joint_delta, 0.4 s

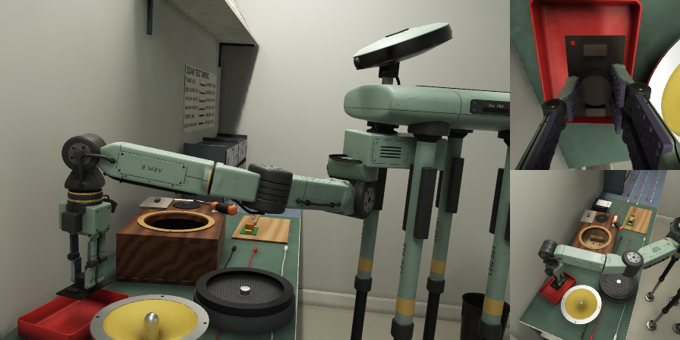R joints -48 99 86 49 85 99 113, 846 263 104, 0 -1 -100, -91 42 0, 30. Torso joints 613. Base. Camera 618 1108 462, -11 -98 -15, -99 10 7

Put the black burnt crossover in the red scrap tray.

R488457519526518457501492 B500500500
